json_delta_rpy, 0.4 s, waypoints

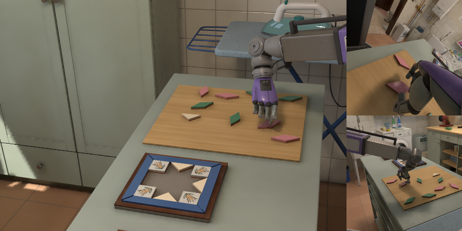R 566 -123 27, 0 0 -100, -38 92 0, 21, tips 17 20 106, 17 76 105, 6 36 87, -8 31 79, -18 33 70. Base. Camera 285 1260 814, 35 -80 -48, -92 -38 -4

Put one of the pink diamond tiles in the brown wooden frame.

{"arm": {"position": {"x": 0.1, "y": -0.1, "z": -18.2}, "thumb": {"thumb_x": 0.1, "thumb_y": 0.0, "thumb_z": -0.1}, "index": {"index_x": -0.3, "index_y": -0.5, "index_z": 0.2}, "middle": {"middle_x": 0.0, "middle_y": 0.3, "middle_z": 0.6}, "ring": {"ring_x": -0.1, "ring_y": 0.2, "ring_z": -1.3}, "little": {"little_x": 0.8, "little_y": -0.5, "little_z": 0.8}}, "base": {"forward": 0.0, "left": 0.2, "turn_left": 0.0}}
